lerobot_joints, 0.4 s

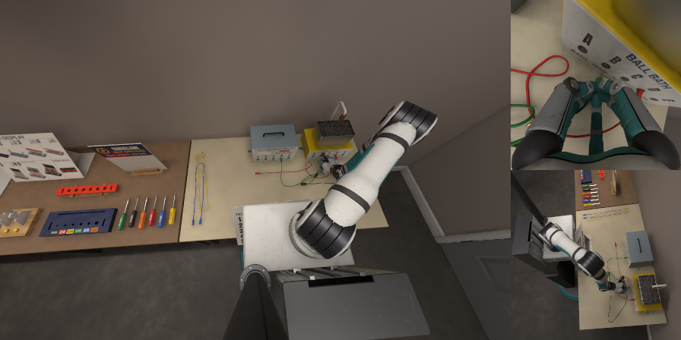R joints 46 67 111 -47 -43 111, 508 -284 851, 69 -1 -72, -24 -95 -22, 7, tips 0 -11 146, 9 -3 146, 6 9 145, -6 11 146, -11 -6 146. Torso joints 866. Base. Camera 6 180 1792, 45 -3 -89, -7 -100 0
{"j1.pos": 46.0, "j2.pos": 66.9, "j3.pos": 111.1, "j4.pos": -46.9, "j5.pos": -42.5, "j6.pos": 110.6, "grip.pos": 4, "thumb_x.pos": 0.0, "thumb_y.pos": -11.1, "thumb_z.pos": 145.5, "index_x.pos": 9.4, "index_y.pos": -3.1, "index_z.pos": 145.6, "middle_x.pos": 6.4, "middle_y.pos": 8.8, "middle_z.pos": 145.2, "ring_x.pos": -5.8, "ring_y.pos": 10.8, "ring_z.pos": 146.5, "little_x.pos": -11.1, "little_y.pos": -5.8, "little_z.pos": 146.4, "t1.pos": 866.0, "forward.pos": 0.0, "left.pos": 0.0, "turn_left.pos": 0.0}

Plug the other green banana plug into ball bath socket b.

{"j1.pos": 45.6, "j2.pos": 66.9, "j3.pos": 111.0, "j4.pos": -46.5, "j5.pos": -42.5, "j6.pos": 110.5, "grip.pos": 0, "thumb_x.pos": 0.0, "thumb_y.pos": -7.7, "thumb_z.pos": 143.6, "index_x.pos": 2.8, "index_y.pos": -0.8, "index_z.pos": 142.0, "middle_x.pos": 2.5, "middle_y.pos": 4.1, "middle_z.pos": 141.8, "ring_x.pos": -2.3, "ring_y.pos": 2.2, "ring_z.pos": 141.9, "little_x.pos": -3.4, "little_y.pos": -1.0, "little_z.pos": 141.9, "t1.pos": 866.0, "forward.pos": 0.1, "left.pos": 0.0, "turn_left.pos": 0.0}
